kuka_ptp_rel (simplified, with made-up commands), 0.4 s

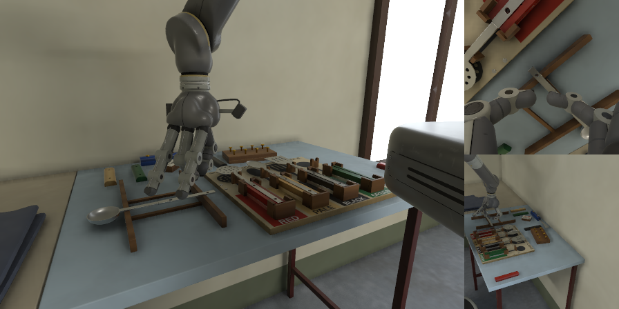R joints -45 33 12 106 -17 49 -115, 356 433 63, -6 2 -100, -94 34 6, 14, tips 0 -20 158, 30 123 159, 0 17 160, -30 121 160. Torso joints 719. Camera -166 371 248, 97 -2 -26, -3 -100 -2

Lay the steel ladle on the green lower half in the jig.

PTP_REL {A1 -3.15, A2 4.74, A3 5.05, A4 -7.61, A5 -7.77, A6 5.69, A7 -19.68}
GRIP(14.1)
SET_index({index_x 0.0, index_y 1.1, index_z -1.2})
SET_ring({ring_x 0.0, ring_y 1.5, ring_z -0.7})
